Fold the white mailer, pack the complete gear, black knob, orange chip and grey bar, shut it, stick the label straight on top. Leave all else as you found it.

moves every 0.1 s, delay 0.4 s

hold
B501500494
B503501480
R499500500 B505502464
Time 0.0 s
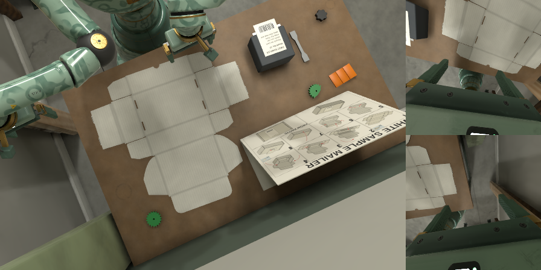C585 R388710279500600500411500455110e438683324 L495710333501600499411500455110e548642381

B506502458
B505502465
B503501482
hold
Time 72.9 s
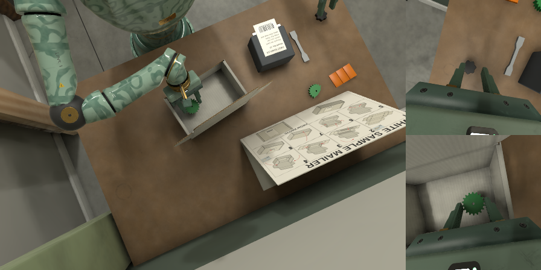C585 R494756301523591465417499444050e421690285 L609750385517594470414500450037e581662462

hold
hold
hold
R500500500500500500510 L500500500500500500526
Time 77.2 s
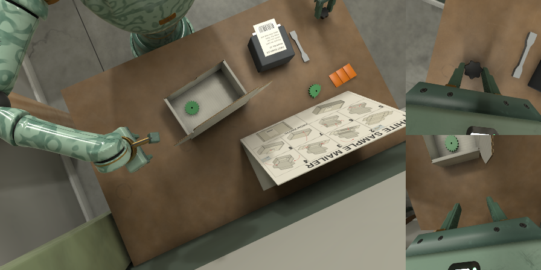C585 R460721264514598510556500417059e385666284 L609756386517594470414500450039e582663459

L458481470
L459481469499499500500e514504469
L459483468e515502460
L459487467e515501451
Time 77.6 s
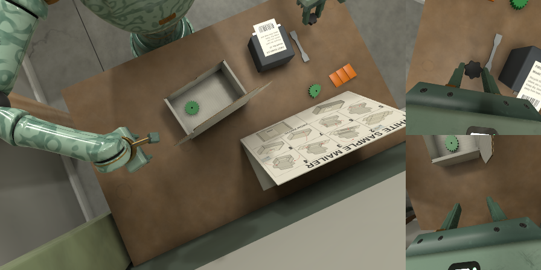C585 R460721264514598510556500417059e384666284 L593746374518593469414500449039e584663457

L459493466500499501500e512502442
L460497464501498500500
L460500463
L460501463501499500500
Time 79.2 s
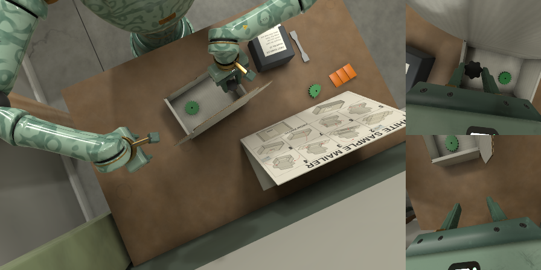C585 R460721264514598510556500417059e385666284 L525737313519594472417501445039e573667367

L476500477
L489500489
hold
hold
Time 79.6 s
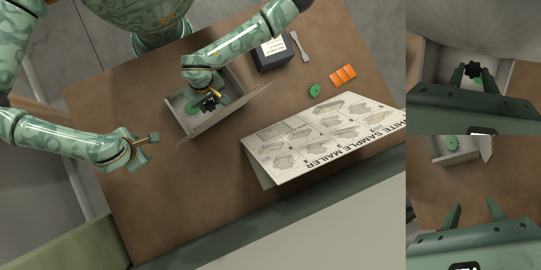C585 R460721264514598510556500417059e385666284 L508738296519594472417500444039e555669352

hold
hold
L500521501
L501542502
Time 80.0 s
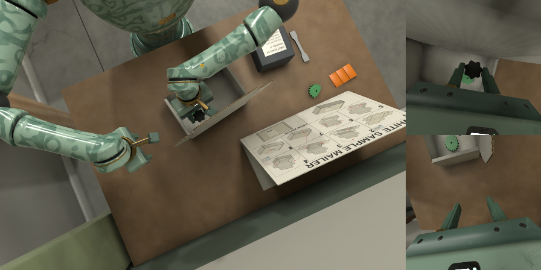C585 R460721264514598510556500417059e385666284 L501738290519594471417500444039e548671349

L501547502
L500540502
L500529501
L500519501
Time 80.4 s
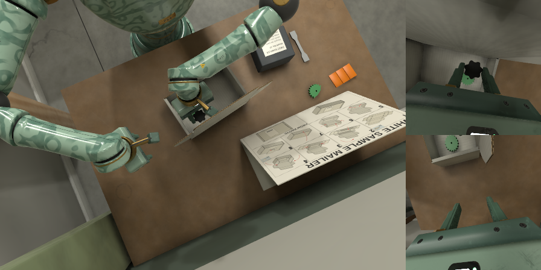C585 R460721264515598510556500417059e384666284 L501741290519594472417499444039e548673349

L500509501
L500503501
hold
hold
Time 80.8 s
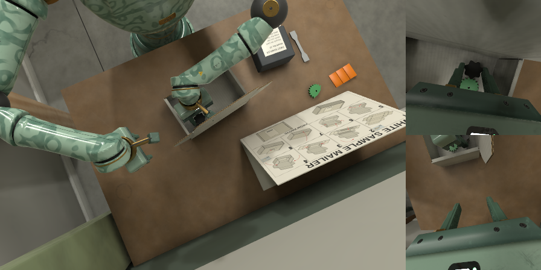C585 R460721264514598510556500417059e385666284 L502759291519594472417500444039e544684350

L500500500500500499510
L500500500500500499509
hold
hold
L500487501
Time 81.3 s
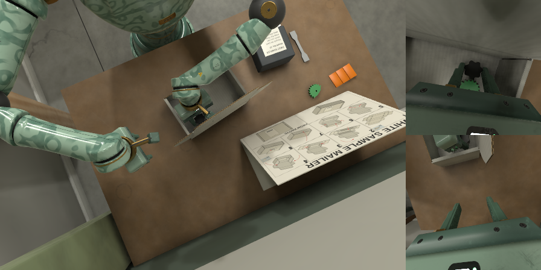C585 R460721264515598510556500417059e385666284 L502761291519594471417499444039e544685351

L500465501
L502450502
L505446504501499500500
L516458512501495500500
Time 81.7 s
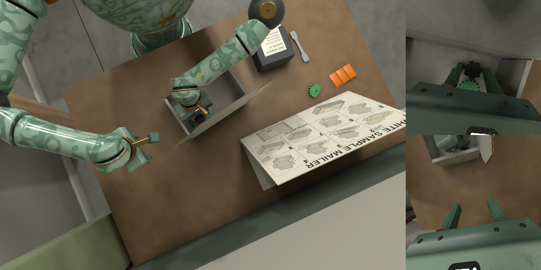C585 R460721264514598510556500417059e385666284 L502761291519594471417500444048e544685350

L532477523500491500500
L543490531499488499500
L547495534500487499500
L547496534500487499500
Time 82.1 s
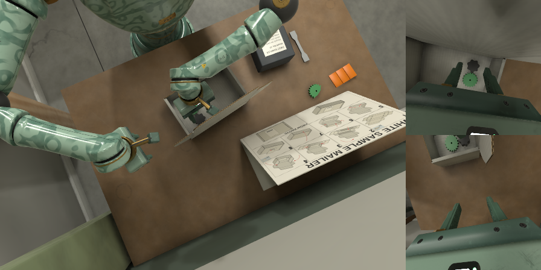C585 R460721264515598510556500417059e385666284 L503741292520594472418500443048e549675350

L546496534500487499500
L546496534500487499500
L547496535500487499500
L547496535500486500500
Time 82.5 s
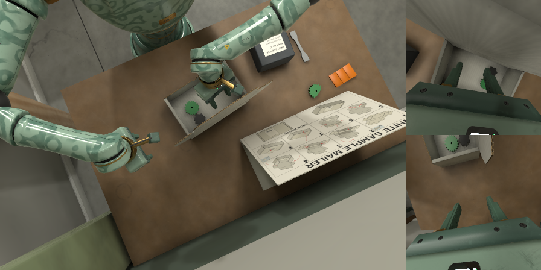C585 R460721264515598510556500417059e385666284 L521736305525593474429500430048e563667358

L547496534500486500500
L548498532500485501500
L549499528499483502500
L551501524498480503500
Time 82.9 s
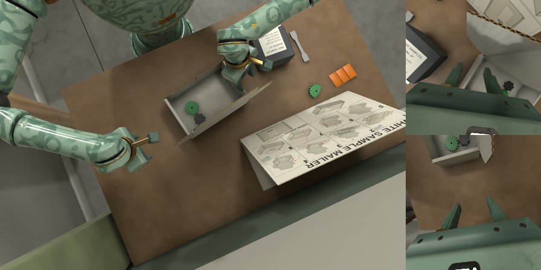C585 R460721264515598510556500417059e384666284 L540735319530593478443499418048e577663372

L552504518497478504500
L553507511498478504500
L554510504500479502500
L554512499502479500500
